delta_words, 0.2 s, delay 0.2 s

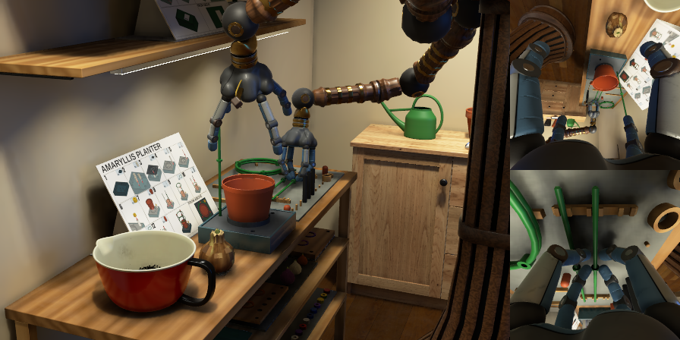R 150 738 2373, -9 97 -23, 39 -18 -90, 28, tips 0 -24 179, 23 0 179, 0 24 179, -23 0 178. L -9 376 1612, 8 92 39, -82 28 -50, 195, tips 0 110 179, 110 0 179, 0 -110 179, -110 0 179. Base. Camera 775, 0 29 96, 100 0 0

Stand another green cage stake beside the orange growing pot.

R down 6 tipaway 0 close 12t500508500i494500500m500494500r506500500 L right 0 tipaway 0t500499501i500500500m500500500r500500500 B500500500
